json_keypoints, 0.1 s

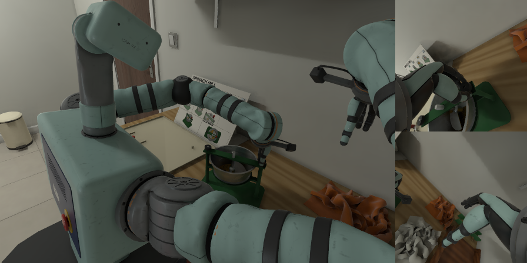R 441 -348 396, 0 0 -100, 100 0 0, 81, tips 13 -10 103, 18 89 104, 3 89 105. L 489 -127 177, 0 0 -100, -86 -51 0, 20, tips 13 -20 104, 18 -53 105, 3 -51 105. Base. Camera -69 -441 629, 57 65 -50, 75 -66 0
{"right": {"points": [441.7, -347.9, 516.3, 391.2, -347.7, 396.4, 491.8, -347.7, 396.2], "thumb": [12.6, -10.3, 103.3], "index": [17.8, 89.0, 104.3], "middle": [3.4, 89.5, 105.3]}, "left": {"points": [489.0, -127.6, 296.8, 471.7, -137.5, 176.8, 505.6, -117.3, 176.8], "thumb": [12.9, -20.0, 104.1], "index": [17.5, -53.4, 105.0], "middle": [3.2, -50.8, 105.2]}, "base": [0.0, 0.0, 0.000]}

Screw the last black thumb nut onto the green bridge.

{"right": {"points": [441.7, -347.1, 516.5, 391.1, -347.0, 396.6, 491.7, -347.0, 396.4]}, "left": {"points": [489.4, -127.1, 296.1, 476.7, -129.3, 176.3, 500.0, -125.3, 176.0], "thumb": [13.7, -29.2, 102.2], "index": [17.1, -45.8, 103.1], "middle": [3.2, -46.8, 103.2]}, "base": [0.0, -0.1, 0.000]}
